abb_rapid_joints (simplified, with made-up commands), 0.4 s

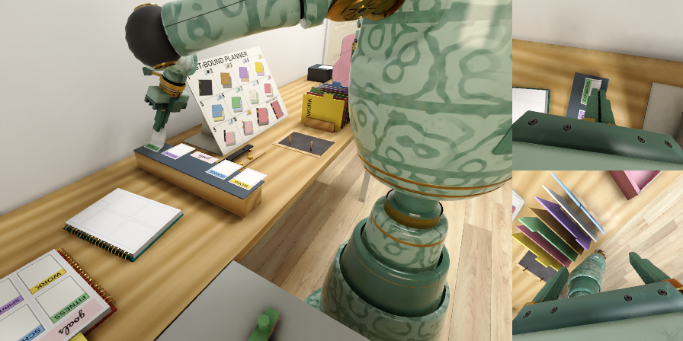R joints 99 47 -103 104 -119 95 -152, 466 -231 998, 0 0 -100, 0 -100 0, 110. L joints 62 65 -75 88 75 -88 83, 496 512 896, 20 40 -90, 47 -84 -27, 2. Torso joints 372. Base. Camera -336 580 1232, 77 -35 -53, -42 -91 -1
T_ROB_R: MoveAbsJ [99.3,47.4,-103.5,104.5,-118.5,94.7,-151.7], v10, fine, tool0;
T_ROB_R: g_MoveTo 110.0;
T_ROB_L: MoveAbsJ [61.9,64.8,-75.3,88.0,74.7,-88.1,83.3], v10, fine, tool0;
T_ROB_L: g_MoveTo 1.7;
Set_torso [371.7];
Set_base [0.0,0.0,0.0];

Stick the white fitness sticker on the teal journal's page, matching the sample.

T_ROB_R: MoveAbsJ [99.3,47.5,-103.5,104.6,-118.6,94.7,-151.6], v10, fine, tool0;
T_ROB_L: MoveAbsJ [60.0,79.4,-73.4,103.2,65.2,-79.1,78.8], v200, fine, tool0;
T_ROB_L: g_MoveTo 0.3;
Set_base [0.0,-0.2,0.0];
